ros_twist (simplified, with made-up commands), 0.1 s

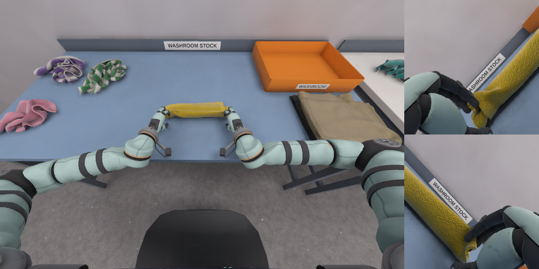R 530 -103 827, 63 11 -77, 75 13 64, 31, tips 13 19 104, 18 61 105, 3 65 105. L 530 147 828, 63 -12 -77, -76 13 -64, 31, tips 13 -20 104, 18 -62 105, 3 -64 105. Base. Head 0 46. Camera 183 0 1274, 53 0 -85, 0 -100 0

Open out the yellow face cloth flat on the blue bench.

right_twist: {linear: {x: 0.000, y: 0.000, z: 0.000}, angular: {x: 0.00, y: 0.00, z: 0.00}}
right_gripper: {position: 0.029}
right_thumb: {thumb_x: 0.000, thumb_y: 0.000, thumb_z: 0.000}
right_index: {index_x: 0.000, index_y: 0.000, index_z: 0.000}
right_middle: {middle_x: 0.003, middle_y: -0.012, middle_z: 0.000}
left_twist: {linear: {x: 0.000, y: 0.000, z: 0.000}, angular: {x: 0.00, y: 0.00, z: 0.00}}
left_gripper: {position: 0.029}
left_thumb: {thumb_x: 0.000, thumb_y: 0.000, thumb_z: 0.000}
left_index: {index_x: 0.000, index_y: 0.000, index_z: 0.000}
left_middle: {middle_x: -0.003, middle_y: 0.023, middle_z: 0.002}
cmd_vel: {linear: {x: 0.000, y: 0.000}, angular: {z: 0.00}}
head: {pan: 0.00, tilt: 0.00}
